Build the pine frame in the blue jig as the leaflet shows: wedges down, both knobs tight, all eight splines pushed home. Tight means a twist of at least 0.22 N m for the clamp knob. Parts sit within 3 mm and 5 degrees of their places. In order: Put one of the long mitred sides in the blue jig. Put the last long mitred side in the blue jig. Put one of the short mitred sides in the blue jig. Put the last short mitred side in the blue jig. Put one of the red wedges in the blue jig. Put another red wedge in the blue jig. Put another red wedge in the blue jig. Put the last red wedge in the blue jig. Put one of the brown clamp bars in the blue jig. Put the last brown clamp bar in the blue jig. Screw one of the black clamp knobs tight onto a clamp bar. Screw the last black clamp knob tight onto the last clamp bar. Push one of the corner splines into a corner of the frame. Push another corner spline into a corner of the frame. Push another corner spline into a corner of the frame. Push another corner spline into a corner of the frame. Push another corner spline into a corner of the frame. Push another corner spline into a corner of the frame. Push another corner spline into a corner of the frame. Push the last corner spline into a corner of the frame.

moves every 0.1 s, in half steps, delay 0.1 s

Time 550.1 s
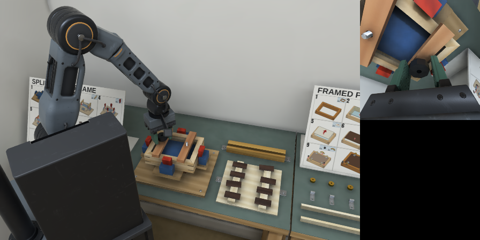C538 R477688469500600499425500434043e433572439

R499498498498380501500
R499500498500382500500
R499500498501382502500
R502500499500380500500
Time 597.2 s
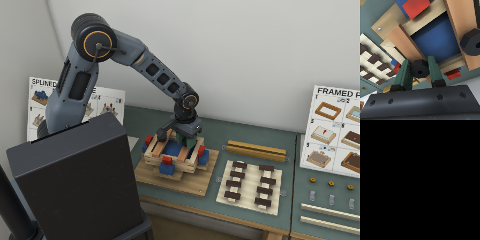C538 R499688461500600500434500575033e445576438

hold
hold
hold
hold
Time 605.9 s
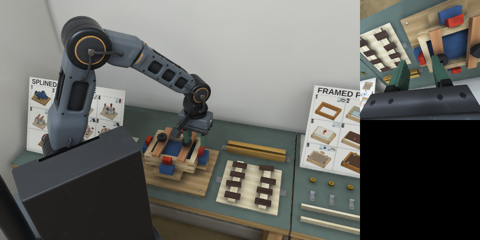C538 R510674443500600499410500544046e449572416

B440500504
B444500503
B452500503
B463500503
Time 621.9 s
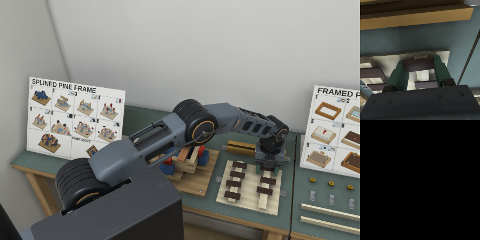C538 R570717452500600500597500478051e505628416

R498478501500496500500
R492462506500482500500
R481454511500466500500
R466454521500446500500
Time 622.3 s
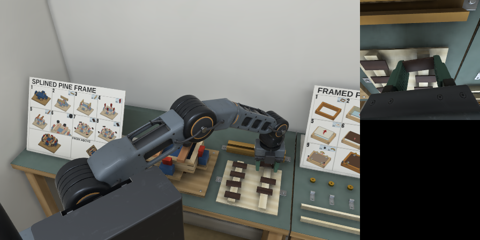C538 R568710453500600500600500490051e503622416

R451462528500428500500
R445472533500422500500
R443478534498420501500
R443484537498420501500
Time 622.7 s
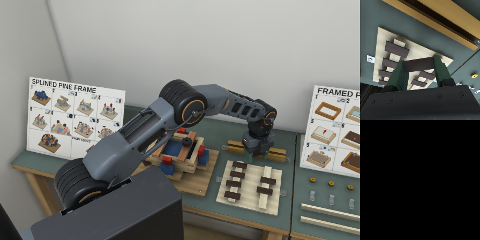C538 R558704460500600500590500544051e496612419

R443488537500420500500
R442490535500420500500
R442490535500422500500
R440492536500422500500
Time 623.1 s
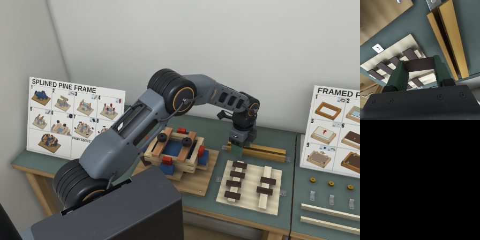C538 R545701468500600500550500587051e490606422

R439494534500420500500
R439496532500420500500
R439496532500422500500
R440500526500424500500
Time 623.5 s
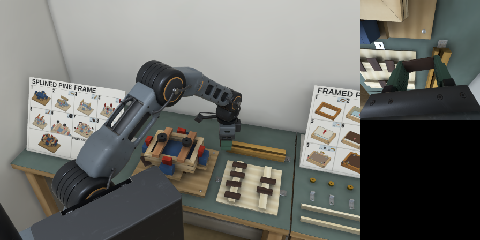C538 R532700475501600500494500600051e483602425

R443506519500432500500
R455510509500452500500
R472510502500472500500
R487506499499486503500
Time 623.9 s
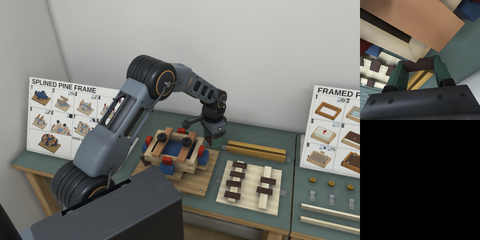C538 R523702478501600500457500590051e479599427

hold
R500502500500500500500
hold
hold
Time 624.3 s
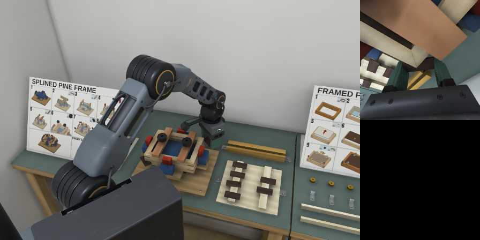C538 R522703478500600500455500589051e479600427

R496502498
R492504498501500502500
R491504497
R493502497
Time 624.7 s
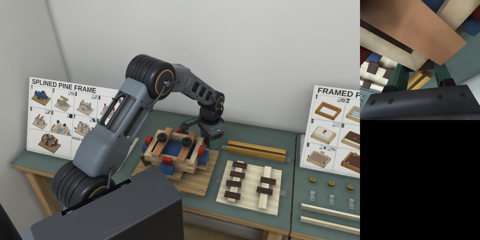C538 R521703477500600500455499590051e479599427

R496502498
R496502498
R495502496
R493498497
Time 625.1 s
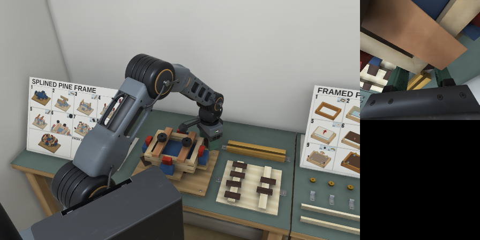C538 R520704477499600500455499590051e478599427

hold
hold
hold
R496498498
R491498497
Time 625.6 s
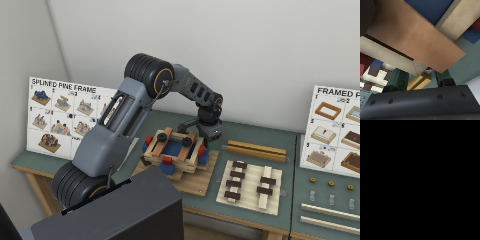C538 R519704476500600500455499590051e478598427

R488498493
R488498493
R492498496
R494498499
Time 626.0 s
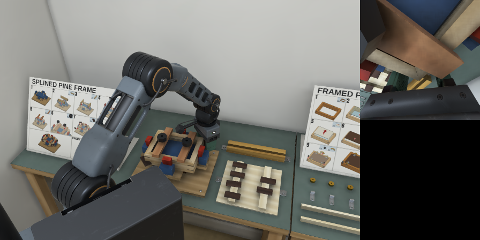C538 R517704475500600500455499590051e477597426

R496498498
R497498499501500502510
R499498498501500502508
hold
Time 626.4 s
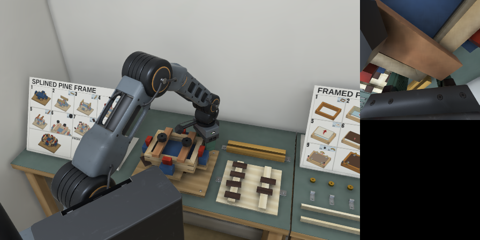C538 R517704475499600501455499590051e477597426

hold
R500500500
hold
hold
hold
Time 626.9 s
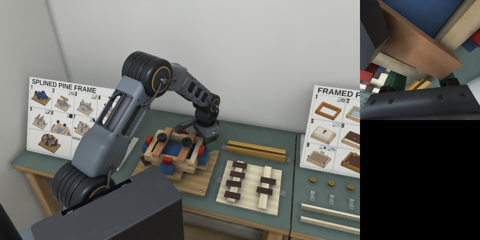C538 R517703475499600501455499589059e477597426

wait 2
R507490503
R513482505500502500511
R516476506500508500500
R518476505499516498500
R538478503497532499500
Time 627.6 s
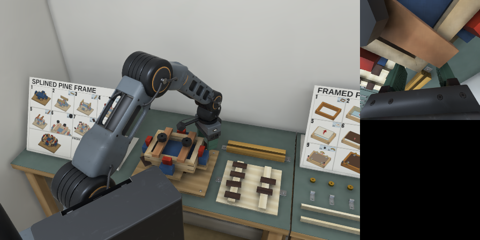C538 R520700476499600501459499591060e477596425

R566484501498550501500
R592498500500564500500
R606508496500572500500
R597514480500576500500
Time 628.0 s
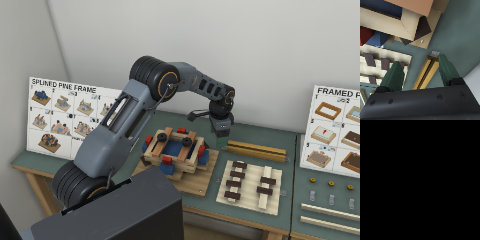C538 R535697476499600500497500600070e486604425

R581516459500578500500
R563516440499580498500
R551518429499580498500
R538518421500580500500
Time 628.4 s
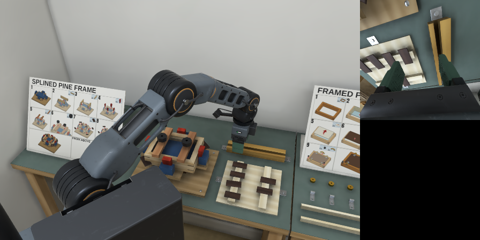C538 R551701466499600500553500585070e494609420

R531516414500580500500
R526514410499580498500
R525516408499580498500
R522520408500580500500
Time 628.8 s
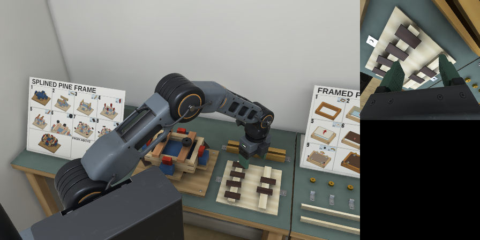C538 R558705448500600500591500541070e497606412

R520520412500578500500
R516522421498572501500
R514524435498564501500
R510522457500546500500
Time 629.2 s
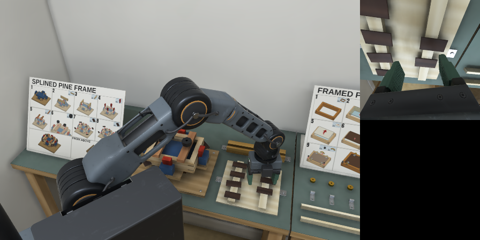C538 R562709430500600500599500487070e501606404

R506518477499530498500
R502510492499514498500
hold
hold
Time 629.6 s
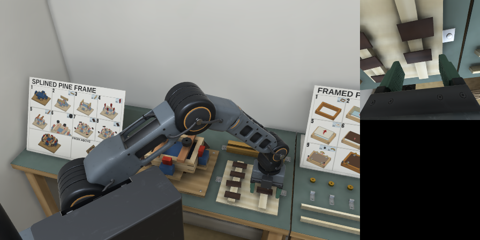C538 R563712425500600500595500468070e502607403

hold
R501508504500500500494
R502518506
R501524504
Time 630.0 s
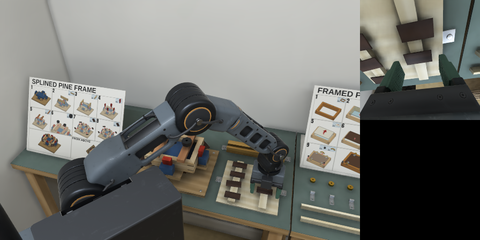C538 R563714426500600500595500468070e503608403

R498522501
R498514501
hold
hold
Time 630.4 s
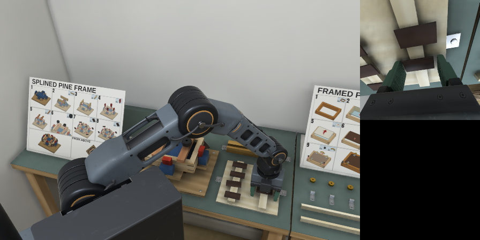C538 R563717426500600500595500468064e503610404

R500498500501498502460
R500498500501498502460
R500500500500500500460
R500500500499502498490
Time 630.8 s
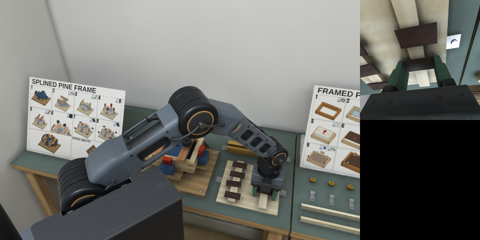C538 R563717426500600500595500468051e504610404

R500500500500500500490
R500500500500500500490
hold
hold
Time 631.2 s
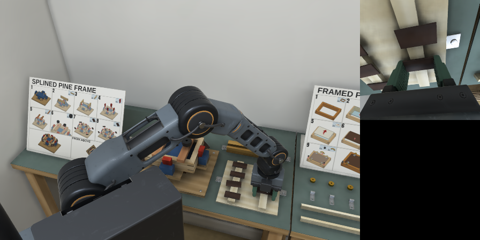C538 R563717426500600500595500468051e503610404

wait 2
R500490500
R496478501500496500500
R477468501500488500500
R452464504500478500500
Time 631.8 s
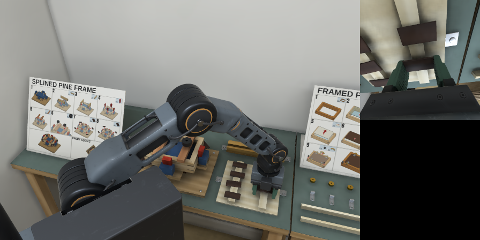C538 R561713426500600500596500472051e501606404

R418462507498464501500
R392462508498456501500
R379466510498452501500
R376470509499452503500
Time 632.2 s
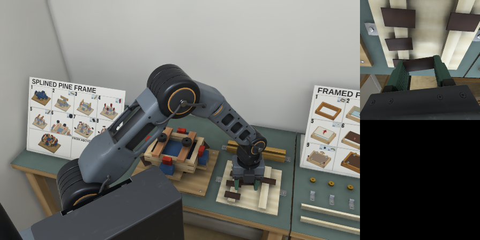C538 R540705428501600500600499501051e489592404

R375476512499452503500
R382480515499454503500
R398488516499460503500
R419496519501468502500
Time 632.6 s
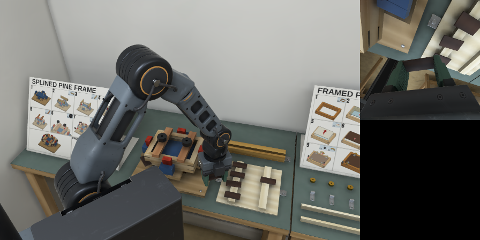C538 R516701432500600499594501533051e476581404

R446506520500478500500
R466510518500486500500
R483508511
hold
